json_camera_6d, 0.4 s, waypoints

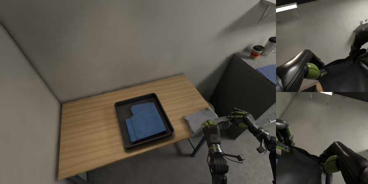R 535 150 851, -59 -11 80, -20 -94 -27, 0, tips 14 36 124, 21 51 126, 2 50 126, -12 47 122, -27 88 110. L 414 180 828, 22 -31 93, 18 94 27, 0, tips 15 -37 126, 21 -52 126, 3 -52 127, -13 -47 122, -28 -49 109. Base. Camera 1029, -4 -66 -75
{"right": {"position": [0.535, 0.150, 0.851], "rotation": [-0.781, 0.323, -0.534, -0.201, -0.941, -0.274], "gripper": 0.000, "thumb": [0.014, 0.036, 0.124], "index": [0.021, 0.051, 0.126], "middle": [0.002, 0.050, 0.126], "ring": [-0.012, 0.047, 0.122], "little": [-0.027, 0.088, 0.110]}, "left": {"position": [0.414, 0.180, 0.828], "rotation": [0.959, -0.111, -0.262, 0.183, 0.945, 0.272], "gripper": 0.000, "thumb": [0.015, -0.037, 0.126], "index": [0.021, -0.052, 0.126], "middle": [0.003, -0.052, 0.127], "ring": [-0.013, -0.047, 0.122], "little": [-0.028, -0.049, 0.109]}, "base": [0.000, 0.000, 0.000]}

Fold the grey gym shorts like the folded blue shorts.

{"right": {"position": [0.529, 0.137, 0.872], "rotation": [-0.795, 0.258, -0.549, -0.234, -0.965, -0.115], "gripper": 0.000, "thumb": [0.021, 0.080, 0.098], "index": [0.018, 0.023, 0.111], "middle": [0.005, 0.037, 0.119], "ring": [-0.012, 0.047, 0.122], "little": [-0.028, 0.087, 0.110]}, "left": {"position": [0.408, 0.168, 0.848], "rotation": [0.943, -0.175, -0.283, 0.214, 0.970, 0.116], "gripper": 0.000, "thumb": [0.022, -0.087, 0.096], "index": [0.018, -0.024, 0.111], "middle": [0.006, -0.034, 0.117], "ring": [-0.013, -0.047, 0.122], "little": [-0.028, -0.050, 0.109]}, "base": [0.000, 0.000, 0.000]}
